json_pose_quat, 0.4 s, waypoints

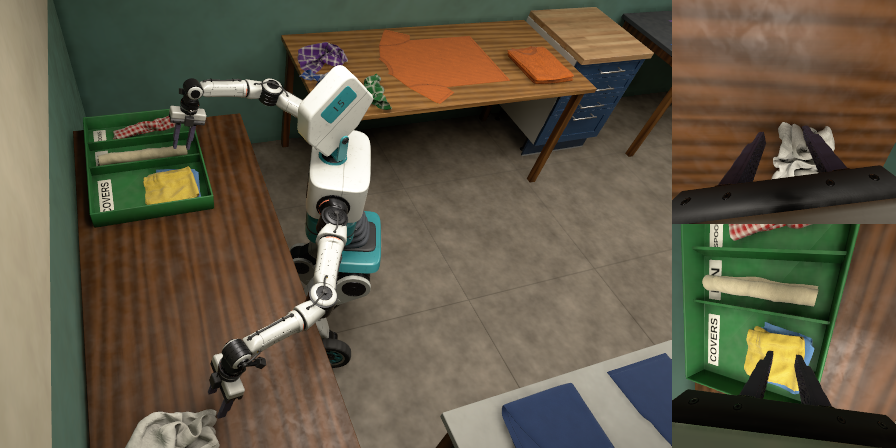R 661 -180 170, 22 13 -97, -89 -37 -25, 40. L 333 795 65, 21 12 -97, -51 86 0, 69. Base. Camera 145 1422 1606, -6 -67 -74, -99 -5 12
{"right": {"position": [0.661, -0.180, 0.170], "rotation": [0.115, -0.826, 0.549, -0.056], "gripper": 0.040}, "left": {"position": [0.333, 0.795, 0.065], "rotation": [0.119, -0.262, 0.957, 0.031], "gripper": 0.069}, "base": [0.000, 0.000, 0.000]}

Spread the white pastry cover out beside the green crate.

{"right": {"rotation": [0.111, -0.827, 0.548, -0.054]}, "left": {"position": [0.340, 0.800, 0.054], "rotation": [0.119, -0.263, 0.957, 0.033], "gripper": 0.048}}
